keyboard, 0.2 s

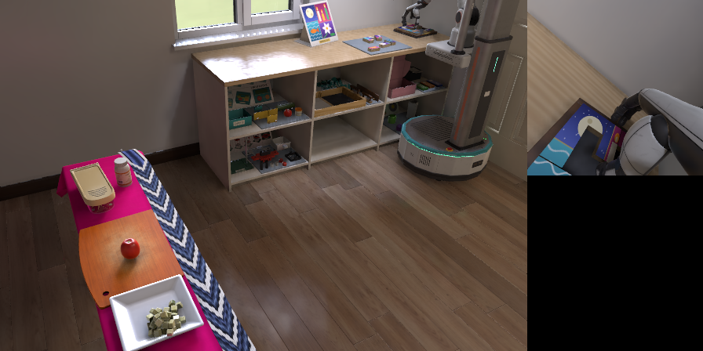R 1166 956 3673, 0 100 -1, -54 0 84, 90, tips 21 11 177, 34 122 178, 9 122 178, -14 58 86, -31 56 77. Base. Camera 1005, 0 54 84, 100 -1 0

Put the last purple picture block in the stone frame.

> r14 w1 little 0 0 1
